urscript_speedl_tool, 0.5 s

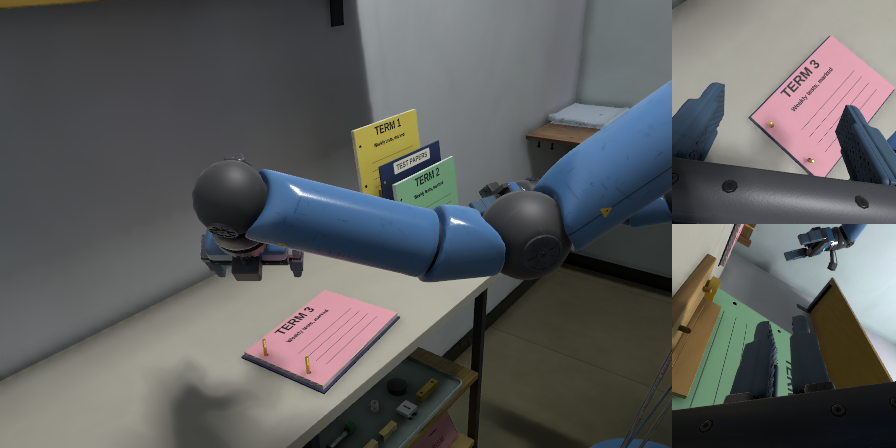R 252 455 1050, -74 -13 -66, 52 -74 -44, 16. L -125 360 684, -3 72 70, 100 5 0, 94. Base. Camera 1336, -2 41 91, 100 5 0

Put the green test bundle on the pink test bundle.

speedl(in_tool([-0.079, -0.064, -0.192, -0.29, -0.22, -0.81]), a=5) # right
rq_move(211) # right
speedl(in_tool([0.000, 0.000, 0.000, 0.00, 0.00, 0.00]), a=5) # left
rq_move(0) # left
set_base([0.000, 0.000, 0.000])
